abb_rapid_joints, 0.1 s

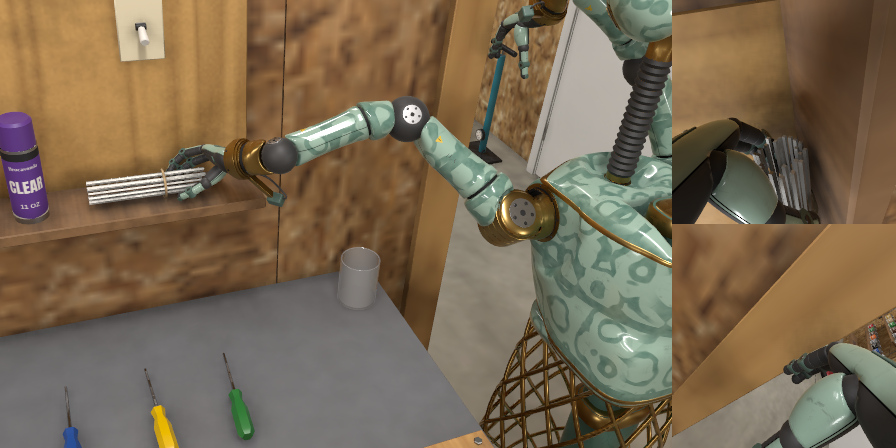R joints 154 -14 93 37 110 108 -125, 324 61 491, 0 0 -100, 100 0 0, 81, tips 13 -10 103, 18 89 104, 3 90 105. L joints 134 30 -77 73 -62 44 28, 344 664 320, 11 81 -58, -98 0 -18, 47, tips 12 -9 105, 18 -67 105, 3 -69 105. Torso joints 728. Camera -680 851 941, 75 -35 -56, -38 -92 7
T_ROB_R: MoveAbsJ [154.3,-14.2,92.8,37.2,109.9,108.1,-124.6], vmax, fine, tool0;
T_ROB_R: g_MoveTo 80.6;
T_ROB_R: Set_thumb [12.6,-10.3,103.3];
T_ROB_R: Set_index [17.8,89.0,104.3];
T_ROB_R: Set_middle [3.4,89.6,105.3];
T_ROB_L: MoveAbsJ [134.5,29.7,-76.9,72.7,-61.9,43.6,28.1], vmax, fine, tool0;
T_ROB_L: g_MoveTo 46.7;
T_ROB_L: Set_thumb [11.9,-8.9,104.7];
T_ROB_L: Set_index [17.9,-67.0,105.0];
T_ROB_L: Set_middle [3.2,-69.4,105.5];
Set_torso [728.3];

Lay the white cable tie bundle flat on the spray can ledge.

T_ROB_R: MoveAbsJ [154.3,-14.1,92.8,37.3,109.9,108.1,-124.6], vmax, fine, tool0;
T_ROB_L: MoveAbsJ [134.5,29.7,-76.9,72.8,-61.9,43.6,28.0], vmax, fine, tool0;
T_ROB_L: g_MoveTo 64.5;
T_ROB_L: Set_thumb [12.9,-0.9,104.7];
T_ROB_L: Set_index [17.9,-76.9,105.0];
T_ROB_L: Set_middle [3.2,-77.4,105.5];
